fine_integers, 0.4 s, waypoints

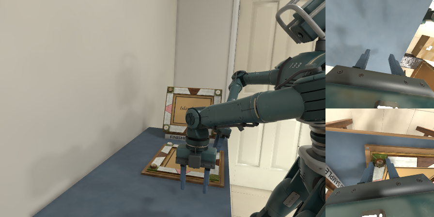R 367 -177 37, 23 8 -97, -31 95 0, 35. L 421 337 86, 1 1 -100, -100 0 -1, 54. Base. Camera 364 961 430, 25 -95 -18, -97 -26 4
36742,-17704,3673,-4563,28618,621,3504,42118,33747,8648,-22125,22196,7,5369,0,0,0

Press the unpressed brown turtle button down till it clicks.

36741,-17707,3965,-4534,28735,673,3406,42115,33766,8636,-22127,22218,8,5369,-33,13,0
